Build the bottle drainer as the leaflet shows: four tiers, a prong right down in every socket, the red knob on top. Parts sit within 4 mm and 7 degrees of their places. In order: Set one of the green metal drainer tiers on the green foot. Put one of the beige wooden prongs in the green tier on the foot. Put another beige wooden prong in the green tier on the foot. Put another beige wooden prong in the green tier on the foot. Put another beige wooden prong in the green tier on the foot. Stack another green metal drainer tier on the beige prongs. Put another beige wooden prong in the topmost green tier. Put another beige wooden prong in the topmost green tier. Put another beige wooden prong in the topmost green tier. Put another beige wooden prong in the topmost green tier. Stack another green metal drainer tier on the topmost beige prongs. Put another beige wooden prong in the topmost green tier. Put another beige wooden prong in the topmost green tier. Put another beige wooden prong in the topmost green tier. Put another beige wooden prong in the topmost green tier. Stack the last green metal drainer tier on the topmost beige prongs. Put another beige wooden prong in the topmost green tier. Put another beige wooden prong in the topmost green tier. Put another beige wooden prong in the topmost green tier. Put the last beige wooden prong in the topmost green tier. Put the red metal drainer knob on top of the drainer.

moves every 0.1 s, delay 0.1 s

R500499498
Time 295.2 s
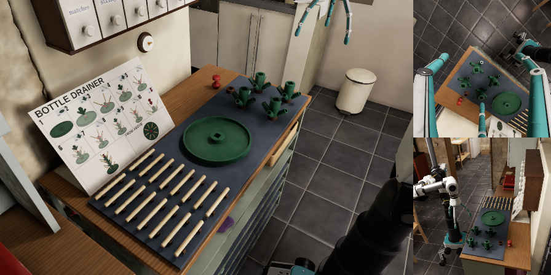C543 R599601503500600500459500409175t500404700i583548700m417548700e684541467

B501500506
B504500520
B507501539
B509501552
R497499499 B510501557
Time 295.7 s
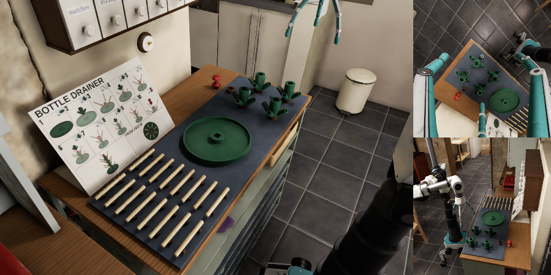C543 R586601502500600500466500406175t500404700i583548700m417548700e675541472

B510501553
B508501541
B504501522
hold
hold
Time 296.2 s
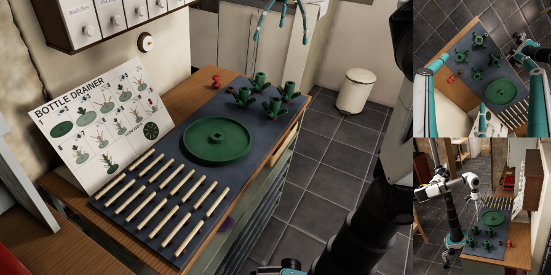C543 R560602498501600500479500402175t500404700i583548700m417548700e650541482

hold
hold
hold
hold
hold
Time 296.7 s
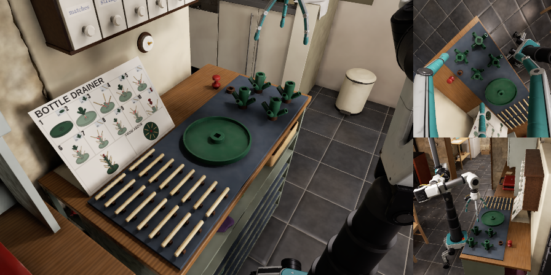C543 R561601498500600500479500402175t500404700i583548700m417548700e650541481

R499493498t500504500i496498500m504498500
R497489498t500510500i491495500m509495500
R490496498500501500500t500512500i490494500m510494500
R482510498t500511500i491495500m509494500
R474529499500502500500t500511500i491495500m509495500
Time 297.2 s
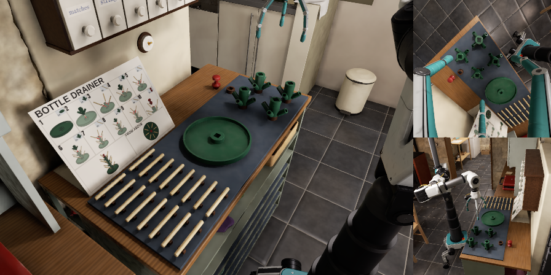C543 R559600498500600500478500402155t500416700i573542700m427542700e649541482

R468543499500502500500t500511500i491495500m510495500
R465555498500503500500t500511500i491495500m510495500
R462563498t500511500i491494500m510494500
R461568498501503501500t500511500i490494500m509494500
R462569498t500511500i490494500m510494500
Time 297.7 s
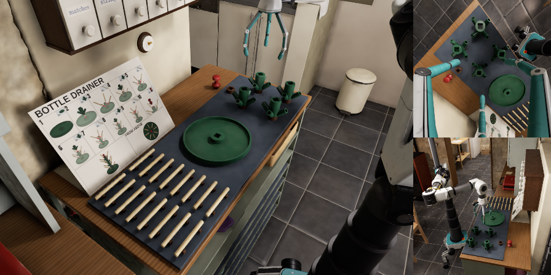C543 R546620498501600499475499403119t500435700i558533700m443533700e638547487

R467564498501503501500t500511500i490495500m510494500
R474557497t500511500i490494500m510494500
R482545498t500511500i490494500m510494500
R490534497501501501500t500512500i490494500m510494500
R496522498t500512500i490494500m510494500
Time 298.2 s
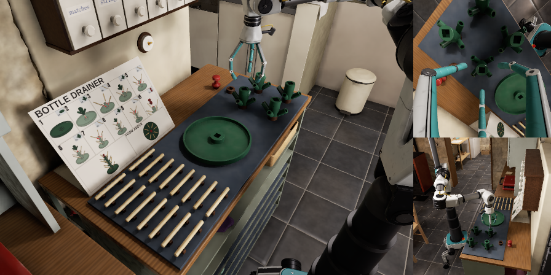C543 R533645498501600500472500404082t500453700i542524700m459523700e625558491

R499513498t500512500i489494500m511494500
Rt500505500i495498500m505498500
Rt500504500i495497500m505498500
Rt500505499i495497499m505497499
R501499498t500512497i486491496m514491496
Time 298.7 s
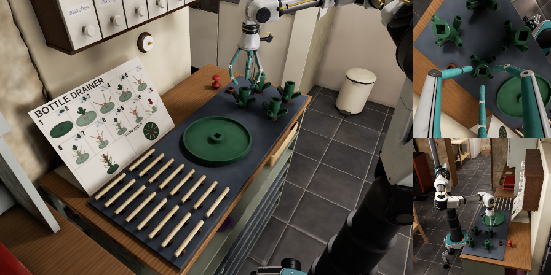C543 R532650498500600500472500404055t500466700i530517700m471517700e623560491

Rt500502499i497498499m503498499
Rt500496501i503502501m496502501
Ri507504502
Rt500497501
hold
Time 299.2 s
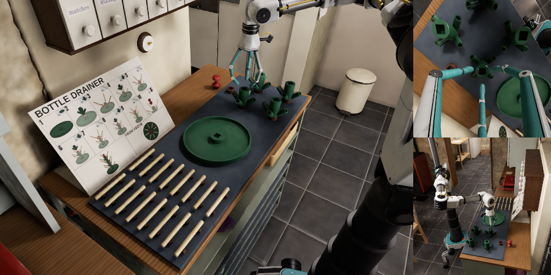C543 R532650498500600500472500404051t500468699i528516699m473516699e623560491

hold
hold
hold
R501497498
R501497497
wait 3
R501503499
R501509499
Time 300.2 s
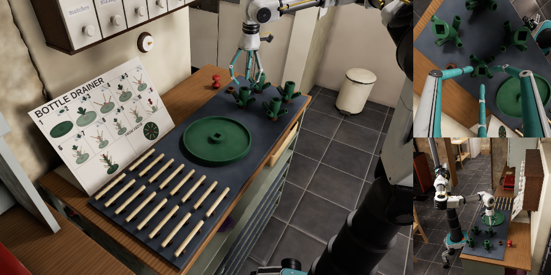C543 R533649497500600500472500404051t500468700i528516699m472516699e623560491

R501518499
R500524498
R500524498
R501520499
R501513499
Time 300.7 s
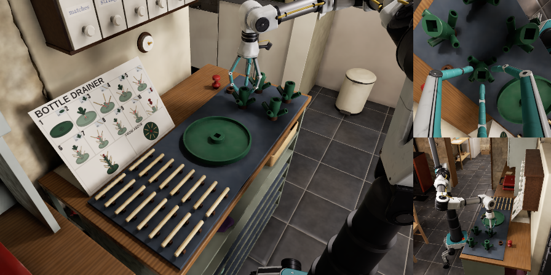C543 R532658497500600500472500404051t500468700i528516699m472516699e622562491

R501507499
hold
hold
R501499498
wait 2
Rt500505500i496498500m504498500
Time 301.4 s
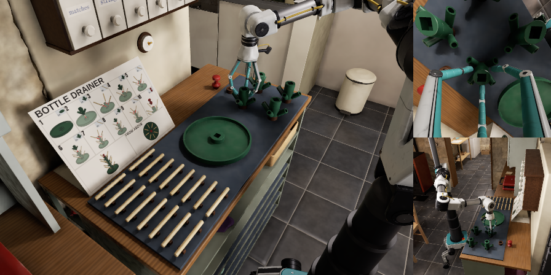C543 R533661497500600500472500404051t500468700i528516699m472516699e621563491

hold
Rt500505500i496498500m504498500
Rt500505500i496498500m504498500
Rt500505500i496498500m504498500
Rt500500499i496498500m504498500
